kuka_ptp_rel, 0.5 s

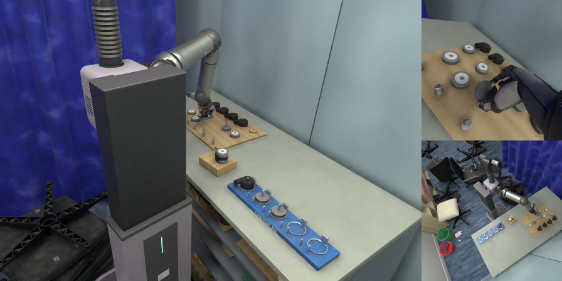R joints -20 112 129 102 2 30 9, 300 -574 66, 37 4 -93, 10 -100 0, 28, tips 13 12 104, 13 69 105, 5 38 52, -8 35 48. Torso joints 810. Base. Camera -776 369 763, 63 -59 -51, -66 -75 4

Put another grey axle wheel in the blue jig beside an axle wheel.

PTP_REL {A1 12.29, A2 6.64, A3 -24.53, A4 15.24, A5 -12.72, A6 9.05, A7 17.43}
GRIP(12.9)
SET_ring({ring_x -1.0, ring_y 0.9, ring_z -0.9})
